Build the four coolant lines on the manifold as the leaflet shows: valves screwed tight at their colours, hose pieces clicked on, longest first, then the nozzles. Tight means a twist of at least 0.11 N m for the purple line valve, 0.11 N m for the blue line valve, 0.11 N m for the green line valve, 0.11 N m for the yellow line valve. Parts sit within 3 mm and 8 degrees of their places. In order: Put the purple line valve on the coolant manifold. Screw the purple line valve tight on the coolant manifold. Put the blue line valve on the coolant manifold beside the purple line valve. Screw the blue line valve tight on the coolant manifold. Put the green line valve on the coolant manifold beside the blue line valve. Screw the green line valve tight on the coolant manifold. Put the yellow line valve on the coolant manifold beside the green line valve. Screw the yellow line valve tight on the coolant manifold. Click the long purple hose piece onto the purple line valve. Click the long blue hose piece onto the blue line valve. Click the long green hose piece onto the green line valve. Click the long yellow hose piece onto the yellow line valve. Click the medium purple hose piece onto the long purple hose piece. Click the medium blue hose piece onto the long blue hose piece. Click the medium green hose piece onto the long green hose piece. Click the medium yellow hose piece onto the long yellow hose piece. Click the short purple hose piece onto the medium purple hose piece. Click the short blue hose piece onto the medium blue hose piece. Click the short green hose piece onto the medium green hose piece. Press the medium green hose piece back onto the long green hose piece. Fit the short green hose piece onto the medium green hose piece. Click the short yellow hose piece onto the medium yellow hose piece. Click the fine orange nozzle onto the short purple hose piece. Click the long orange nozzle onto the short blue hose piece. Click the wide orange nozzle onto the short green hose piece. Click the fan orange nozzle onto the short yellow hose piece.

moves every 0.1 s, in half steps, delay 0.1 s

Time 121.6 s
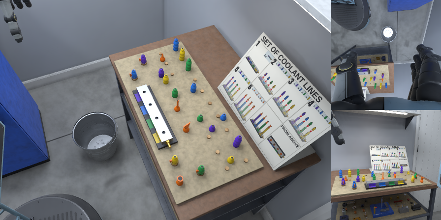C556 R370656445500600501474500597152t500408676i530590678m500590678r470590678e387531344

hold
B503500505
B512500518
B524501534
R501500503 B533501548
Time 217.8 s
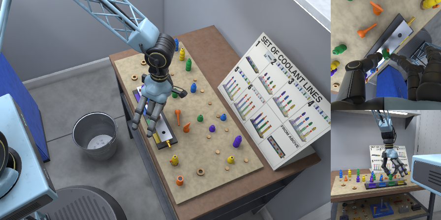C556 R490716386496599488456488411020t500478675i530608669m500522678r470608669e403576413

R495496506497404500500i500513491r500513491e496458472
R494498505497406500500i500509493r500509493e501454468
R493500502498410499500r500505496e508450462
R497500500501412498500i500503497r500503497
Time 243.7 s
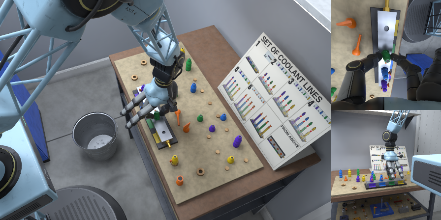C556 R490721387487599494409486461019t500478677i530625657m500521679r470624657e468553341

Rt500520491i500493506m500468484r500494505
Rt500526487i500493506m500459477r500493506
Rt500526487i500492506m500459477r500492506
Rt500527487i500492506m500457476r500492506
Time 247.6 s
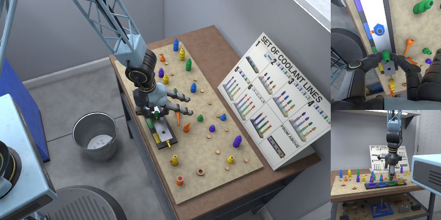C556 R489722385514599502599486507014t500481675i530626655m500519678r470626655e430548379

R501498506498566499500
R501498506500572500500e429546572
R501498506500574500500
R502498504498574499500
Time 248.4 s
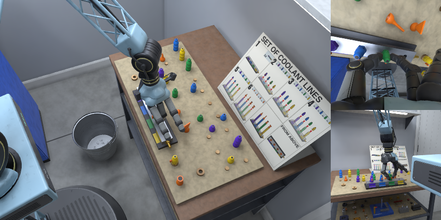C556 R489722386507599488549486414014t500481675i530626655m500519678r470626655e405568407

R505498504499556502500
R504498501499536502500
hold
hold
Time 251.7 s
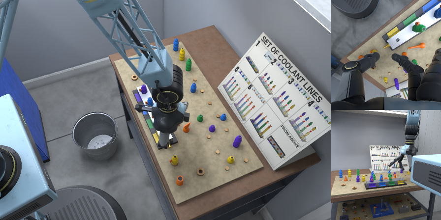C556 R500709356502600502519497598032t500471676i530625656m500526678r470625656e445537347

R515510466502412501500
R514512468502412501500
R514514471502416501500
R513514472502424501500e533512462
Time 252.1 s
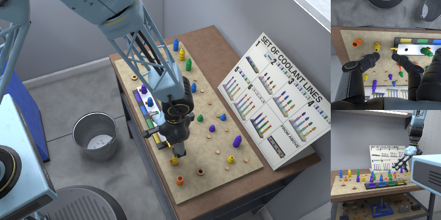C556 R503711349498600504454496589032t500471676i530625656m500526678r470625656e454539334

R509514477502438501500
R506516482502450501500
R506516485500462500500
R504516491500476500500
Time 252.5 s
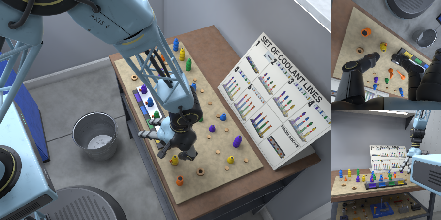C556 R505715344495600503417494556032t500471676i530625656m500526678r470625656e460541326

R501512496500488500500
hold
hold
hold
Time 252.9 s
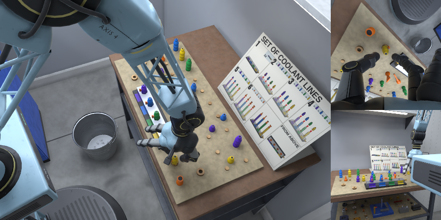C556 R506717343495600503411494545032t500471676i530625656m500526678r470625656e463543324

hold
R500506500500506500500
R499516502500512500500
R500528503500512500500
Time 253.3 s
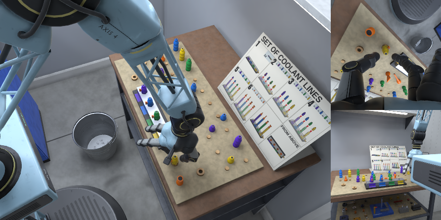C556 R506718343495600503412494547032t500471676i530625656m500526678r470625656e463543325

R500536500500508500500
R500530500
R500520500
R500510500
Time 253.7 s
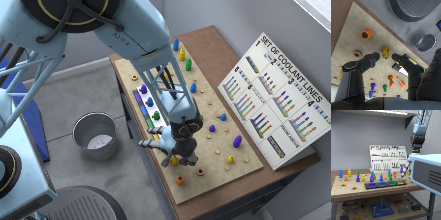C556 R506724343495600503415494553032t500471676i530625656m500526678r470625656e468547326

hold
hold
hold
Rt500503500m500496500
Rt500507500m500492500
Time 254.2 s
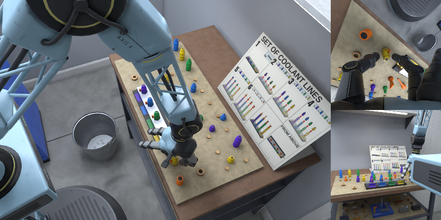C556 R506725343495600503415494552031t500471676i530625656m500526678r470625656e469548326

Rt500510500m500490500
Rt500511500m500494500
Rt500505500m500498500
Rt500504498i500498502m500489496r500498502
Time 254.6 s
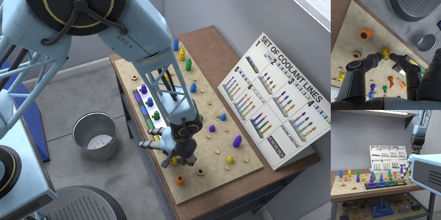C556 R506725343495600503415494552017t500480676i530625656m500520679r470625656e469548326

Rt500513493i500495505m500472487r500494505
Rt500522488i500493506m500460478r500493506
R500494500t500524488i500492507r500493506
R500480500t500526487i500492506m500460477r500492506
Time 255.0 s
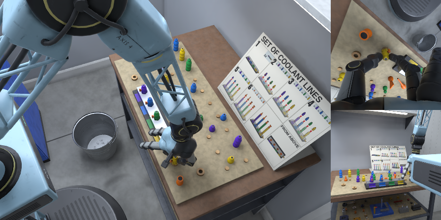C556 R506725343495600503415494552013t500480675i530619662m500517678r470619662e468548326

R498462503i500492506r500492506
R494442511i500492506m500459476r500492506
R487432535i500492505r500492505e439458515
R477432562r500493505e435460531
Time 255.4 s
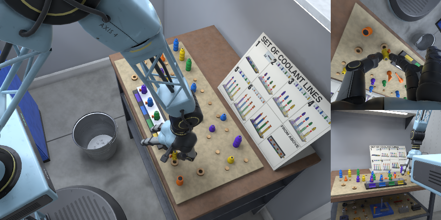C556 R505716345495600503415494552013t500480675i530610669m500517678r470611668e463543325

R470446582
R468464583500502500500i500495502r500496502
R473482574i500494503r500502499
R477496562i500494503r500502498
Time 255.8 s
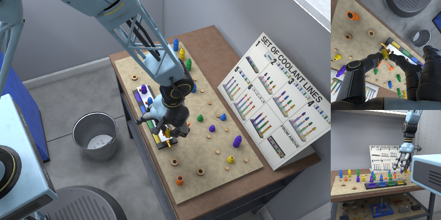C556 R499705362496600503416495553013t500480675i530603673m500517678r470603673e450536333

R484506545i500494503r500499500
R491512526
R496512512i500496502r500495503
Rr500495503
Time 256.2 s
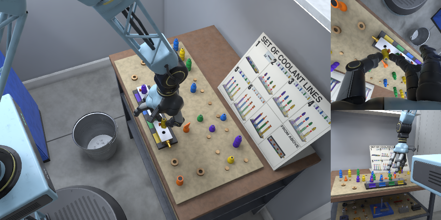C556 R496707370496600503416495553013t500480675i530596676m500517678r470603672e449537338

hold
hold
R501508498
R501518498
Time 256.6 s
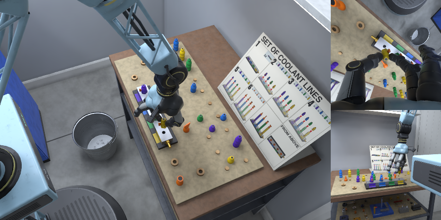C556 R496707370496600503416495553013t500480675i530595677m500517678r470599675e449537339

R501530498500502503500
R501536498
R501532498
R500522500
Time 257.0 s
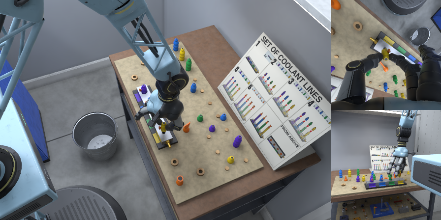C556 R496714370494600503416493554013t500480675i530595677m500517678r470599675e454541340

hold
hold
hold
R498500499
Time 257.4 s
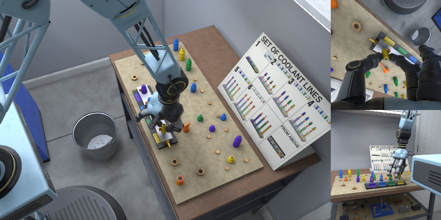C556 R496716370494600504416493554013t500480675i530595677m500517678r470599675e457543341

hold
R500506500
R500510500
R500514500
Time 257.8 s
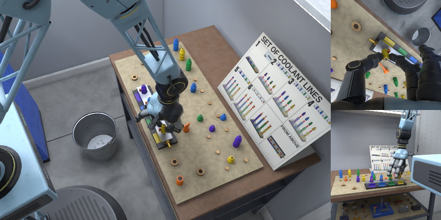C556 R496717370494600504416493554013t500480675i530595677m500517678r470599675e457543341

R500512500
hold
R500508500
hold
hold
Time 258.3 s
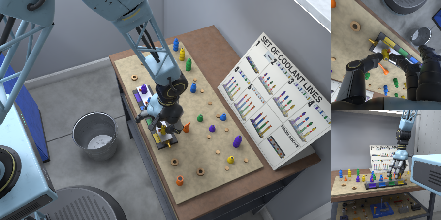C556 R496718370494600504416493554013t500481675i530595677m500517678r470599675e458544341

R500506500498522499500e493502517
R501504498498550499500
R501504498500578500500
R500504497500598500500e482498531
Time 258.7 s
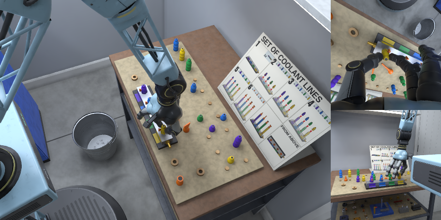C556 R496718370496600504432494573013t500481675i530595677m500517678r470599675e456544344

R500504497500608500500
R500504497500610500500
R500504497500608500500e471502546
R500504497499608502500
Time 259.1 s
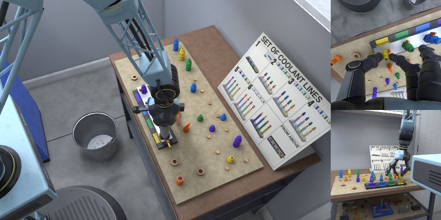C556 R496718370500600507506493600013t500481675i530595677m500517678r470599675e452543350

R500504497499610502500
R500504497500608500500e463510560
R500504497500604500500
R500504497499602502500
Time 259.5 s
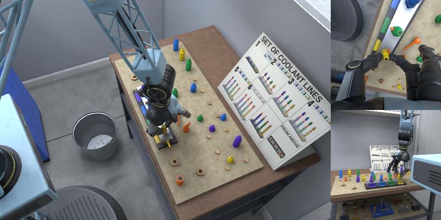C556 R496718369505600505576493564013t500481675i530595677m500517678r470599675e444544361

R500504497499598502500
R498504499497592500500
R500504497497590500500e455530571
R501504498500588500500
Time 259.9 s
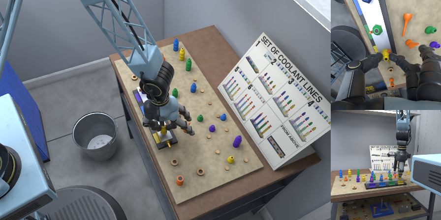C556 R496718369506600500600494498013t500480675i530595677m500517678r470599675e436547374

R501504498500588500500e461536566
R501504498499588502500
R500504500499588502500
R501504498500586500500e469544556
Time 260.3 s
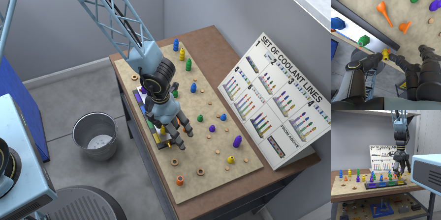C556 R496718369505600496577494437013t500480675i530595677m500517677r470599675e427554388

R501504498500586500500
R500504500499588502500
R503504500500588503500e480546545
R503504500500586500500
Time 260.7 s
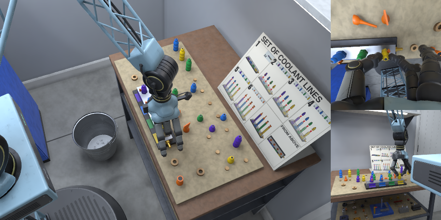C556 R496718369502600494522494403013t500480675i530595677m500516677r470599675e421563399

R503504500500586500500
R504504498502588501500e493542532
R504504498500586503500
R504504498499574502500
